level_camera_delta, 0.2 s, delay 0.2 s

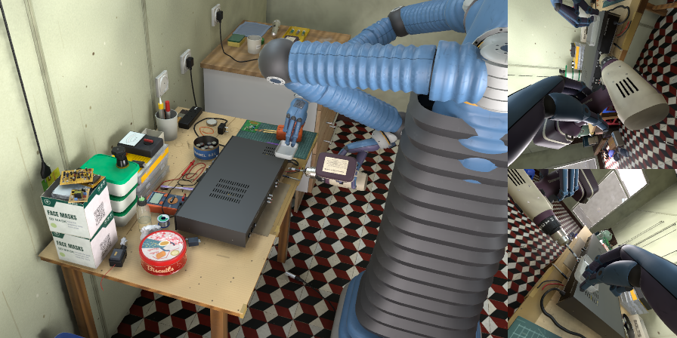R 159 966 1503, -22 95 -24, -32 -30 -90, 1, tips 15 34 144, 24 50 142, 6 51 142, -9 36 57. L 321 955 1266, -28 81 -52, 94 12 -33, 34, tips 12 -18 146, 23 -71 142, 6 -62 142, -9 -69 138. Camera 1071, 2 59 81, 100 -3 0

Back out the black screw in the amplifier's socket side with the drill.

R465511510500500500499t500507500i499497498m499496498r500500500 L501496501501500501485t500475499i499518495m500509496r499505499
